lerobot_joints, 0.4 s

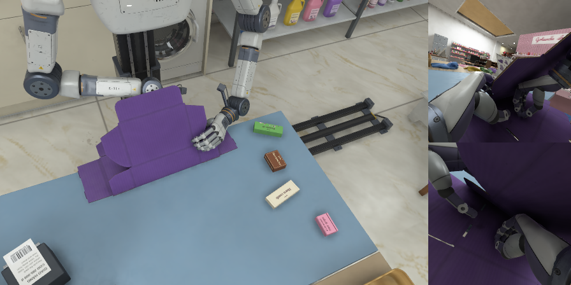R joints -3 20 -72 103 -32 -75 81, 249 -8 834, -3 0 -100, 100 -2 -3, 0, tips 16 45 119, 21 55 122, 4 59 122, -12 64 121, -28 67 109. L joints -9 35 -46 74 -10 51 73, 286 78 883, -3 -93 -38, -82 24 -51, 51, tips 15 -13 125, 21 -78 125, 4 -80 126, -12 -81 122, -28 -83 109. Torso joints 918. Base. Camera 916 -237 1856, -49 31 -81, 42 90 9
{"right_j1.pos": -3.3, "right_j2.pos": 19.9, "right_j3.pos": -72.4, "right_j4.pos": 102.6, "right_j5.pos": -32.4, "right_j6.pos": -74.7, "right_j7.pos": 81.2, "right_grip.pos": 0, "right_thumb_x.pos": 16.2, "right_thumb_y.pos": 45.5, "right_thumb_z.pos": 119.2, "right_index_x.pos": 20.8, "right_index_y.pos": 55.0, "right_index_z.pos": 121.6, "right_middle_x.pos": 4.4, "right_middle_y.pos": 58.7, "right_middle_z.pos": 122.1, "right_ring_x.pos": -12.2, "right_ring_y.pos": 64.3, "right_ring_z.pos": 121.4, "right_little_x.pos": -27.8, "right_little_y.pos": 67.5, "right_little_z.pos": 109.2, "left_j1.pos": -8.6, "left_j2.pos": 34.7, "left_j3.pos": -46.3, "left_j4.pos": 74.3, "left_j5.pos": -10.1, "left_j6.pos": 51.1, "left_j7.pos": 73.4, "left_grip.pos": 53, "left_thumb_x.pos": 14.7, "left_thumb_y.pos": -13.3, "left_thumb_z.pos": 124.7, "left_index_x.pos": 20.9, "left_index_y.pos": -78.5, "left_index_z.pos": 125.2, "left_middle_x.pos": 4.0, "left_middle_y.pos": -80.3, "left_middle_z.pos": 125.6, "left_ring_x.pos": -12.5, "left_ring_y.pos": -80.6, "left_ring_z.pos": 121.7, "left_little_x.pos": -27.8, "left_little_y.pos": -82.8, "left_little_z.pos": 109.2, "t1.pos": 917.7, "forward.pos": 0.0, "left.pos": 0.0, "turn_left.pos": 0.0}

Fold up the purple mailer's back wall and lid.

{"right_j1.pos": -3.1, "right_j2.pos": 20.0, "right_j3.pos": -72.1, "right_j4.pos": 102.1, "right_j5.pos": -31.7, "right_j6.pos": -74.3, "right_j7.pos": 81.1, "right_grip.pos": 31, "right_thumb_x.pos": 14.8, "right_thumb_y.pos": 25.6, "right_thumb_z.pos": 124.9, "right_index_x.pos": 21.5, "right_index_y.pos": 71.5, "right_index_z.pos": 127.1, "right_middle_x.pos": 3.7, "right_middle_y.pos": 70.2, "right_middle_z.pos": 127.4, "right_ring_x.pos": -12.4, "right_ring_y.pos": 65.3, "right_ring_z.pos": 121.9, "right_little_x.pos": -27.8, "right_little_y.pos": 67.3, "right_little_z.pos": 109.2, "left_j1.pos": -8.5, "left_j2.pos": 34.6, "left_j3.pos": -46.6, "left_j4.pos": 74.1, "left_j5.pos": -10.4, "left_j6.pos": 51.1, "left_j7.pos": 73.6, "left_grip.pos": 50, "left_thumb_x.pos": 14.7, "left_thumb_y.pos": -13.4, "left_thumb_z.pos": 124.7, "left_index_x.pos": 21.2, "left_index_y.pos": -74.3, "left_index_z.pos": 125.2, "left_middle_x.pos": 4.1, "left_middle_y.pos": -79.3, "left_middle_z.pos": 125.5, "left_ring_x.pos": -12.5, "left_ring_y.pos": -80.7, "left_ring_z.pos": 121.7, "left_little_x.pos": -27.8, "left_little_y.pos": -82.9, "left_little_z.pos": 109.2, "t1.pos": 917.3, "forward.pos": 0.0, "left.pos": 0.0, "turn_left.pos": 0.0}
